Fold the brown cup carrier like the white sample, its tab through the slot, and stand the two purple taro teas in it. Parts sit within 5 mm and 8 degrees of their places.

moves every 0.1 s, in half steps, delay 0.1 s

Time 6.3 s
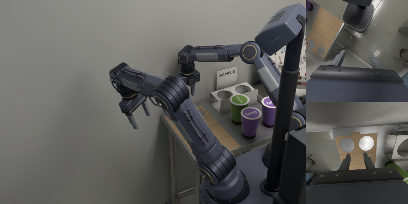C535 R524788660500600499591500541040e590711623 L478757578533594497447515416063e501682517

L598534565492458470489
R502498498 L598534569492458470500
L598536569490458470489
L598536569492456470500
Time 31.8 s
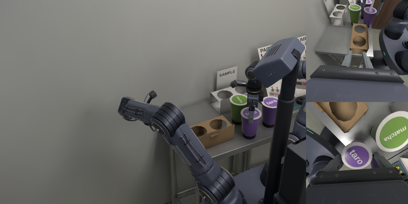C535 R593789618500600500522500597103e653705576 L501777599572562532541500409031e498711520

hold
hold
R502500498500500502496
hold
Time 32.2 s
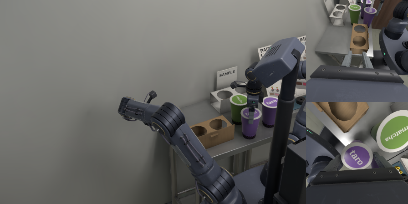C535 R593790618500600500522500597099e653705576 L501777599572562532541500409031e498711520

R502500498500500500496
hold
R500500500502500500496
hold
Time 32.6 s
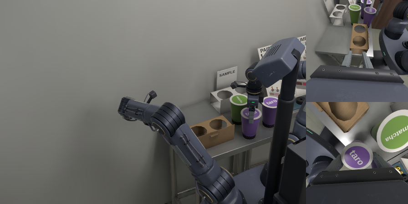C535 R593790618500600500522500597093e653705576 L501777599572562532541500409031e498711520

R500498500500500500496
hold
hold
hold
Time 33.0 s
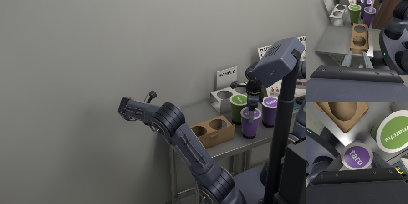C535 R592790619500600500522500597093e653705576 L501777599572562532541500409031e498711520

R502484498
R502466498
R500440498
R498420498
R488404497
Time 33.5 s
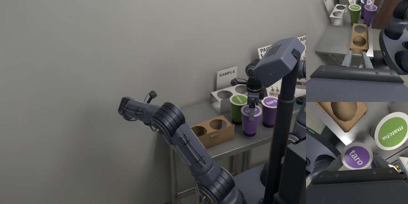C535 R593782618500600500522500597093e655706574 L501777599572562532541500409031e498711520

R472398494
R439426489500498500500
R407460483500494500500
R389488482500492500500
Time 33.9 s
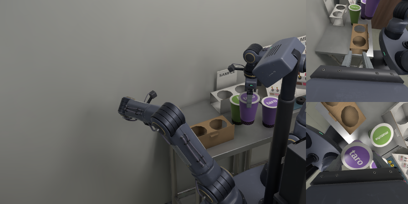C535 R584766617500600500521500598093e649705579 L501777599572562532541500409031e498711520

R385496480502492502500
R387500480502494502500
R383500479500494502500
R387500480500494500500
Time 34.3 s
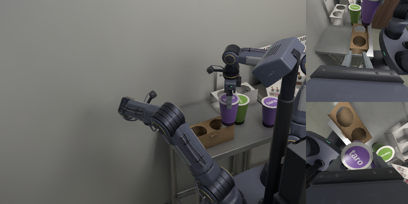C535 R560765614500600500517500599093e632705590 L501777599572562532541500409031e498711520

R391500482500494500500
R405498483500494502500
R423498486500494502500
R445498491
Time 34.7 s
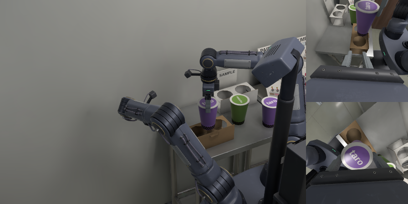C535 R539766610500600500512500599093e614708595 L500777599572562532541500409031e498711520

R464498494
R484496497
R496496498
R502494500
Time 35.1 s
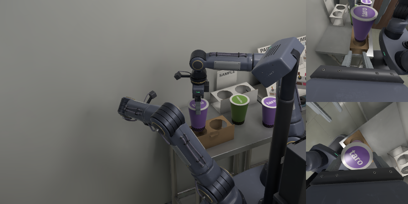C535 R531766609500600500511500599093e609709596 L500777599572562532541500409031e498711520

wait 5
R504496500
R506496500
hold
hold
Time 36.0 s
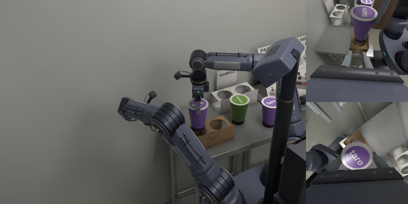C535 R532766609500600500511500599093e609709596 L500777599572562532541500409031e498711520

hold
R502508498
R502522498500498500500
R504536498
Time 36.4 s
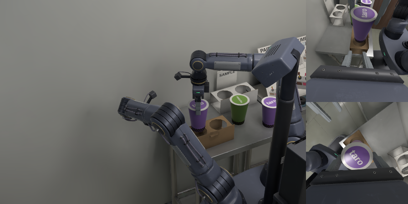C535 R532769609500600500511500599093e609709596 L500777599572562532541500409031e498711520

R504544498
R504550498
R502556498
R502552500
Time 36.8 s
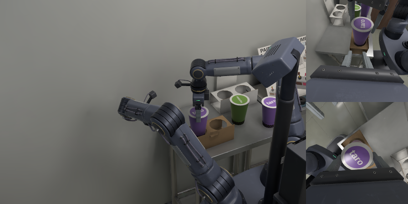C535 R532780609500600500510500599093e609710597 L500777599572562532541500409031e498711520

R502546500
R504534500
R502520498
R502512498
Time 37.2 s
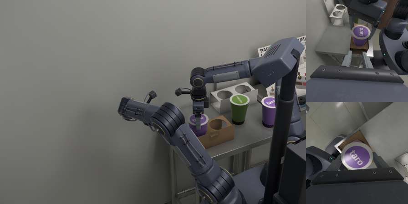C535 R532788609500600500510500599093e607711599 L500777599572562532541500409031e498711520

R502510498500500500518
R504506500
hold
hold
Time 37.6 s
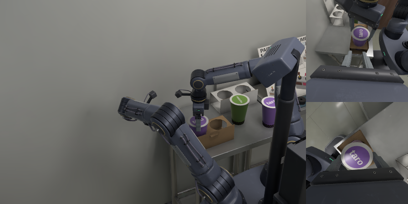C535 R532789609500600500510500599096e607711599 L501777599572562532541500409031e498711520

hold
R502500498
hold
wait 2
R504480500
